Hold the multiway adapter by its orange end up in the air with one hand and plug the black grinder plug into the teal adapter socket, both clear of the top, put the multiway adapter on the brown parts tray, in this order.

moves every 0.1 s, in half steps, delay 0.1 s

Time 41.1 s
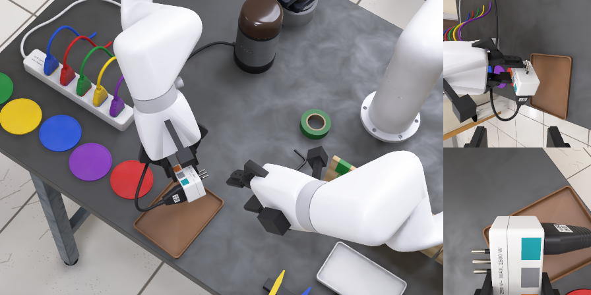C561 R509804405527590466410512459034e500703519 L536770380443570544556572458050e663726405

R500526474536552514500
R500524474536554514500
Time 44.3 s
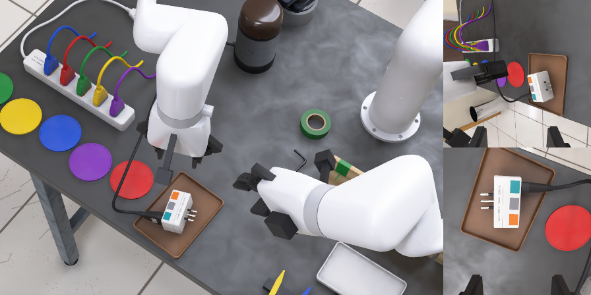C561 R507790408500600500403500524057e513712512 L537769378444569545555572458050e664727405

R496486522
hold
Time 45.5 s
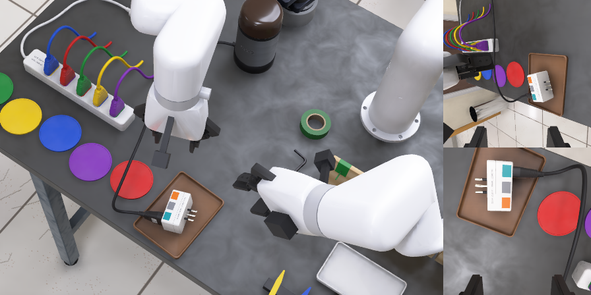C561 R506787412500600501403500524057e513707516 L537769378444570545555572458050e664727405

hold
hold
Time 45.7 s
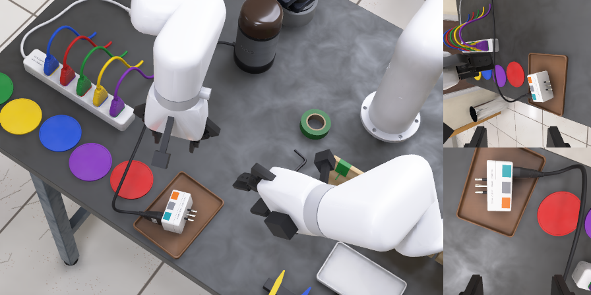C561 R506787412500600501403500524057e513707516 L537769378444570545555572458050e664727405

hold
hold
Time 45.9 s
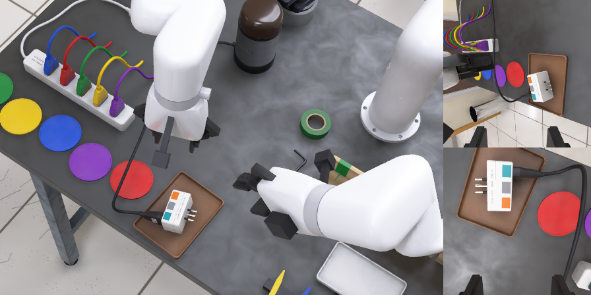C561 R506787412500600501403500524057e513707516 L537769378444570545555572458050e664727405

hold
hold
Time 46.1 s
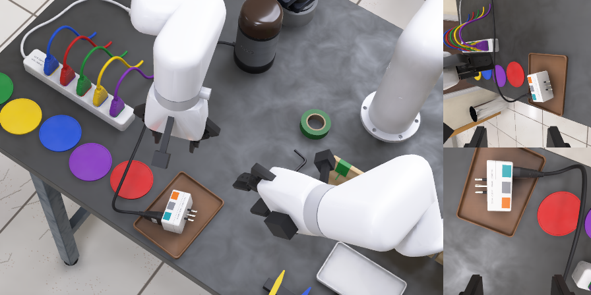C561 R506787412500600501403500524057e513707516 L537769378444570545555572458050e664727405

done
